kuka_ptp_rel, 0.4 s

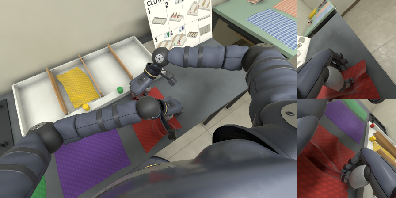R joints 61 48 -84 102 100 -55 -60, 431 -117 9, 0 2 -100, -19 98 2, 0, tips 15 33 123, 20 48 125, 4 45 124, -13 47 122, -27 49 109. L joints 49 2 -90 104 35 -61 23, 294 -208 10, 1 -5 -100, -19 98 -5, 29, tips 15 -25 124, 21 -68 125, 4 -68 125, -13 -69 122, -28 -71 109. Torso joints 671. Base. Head -22 60. Camera 112 -25 579, 46 -19 -87, -37 -93 0

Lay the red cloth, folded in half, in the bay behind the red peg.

R: PTP_REL {A1 -0.03, A2 0.05, A3 0.04, A4 -0.07, A5 0.12, A6 -0.03, A7 -0.16}
L: PTP_REL {A1 -0.07, A2 -2.09, A3 0.01, A4 -2.56, A5 0.13, A6 0.33, A7 -0.35}
L: GRIP(19.0)
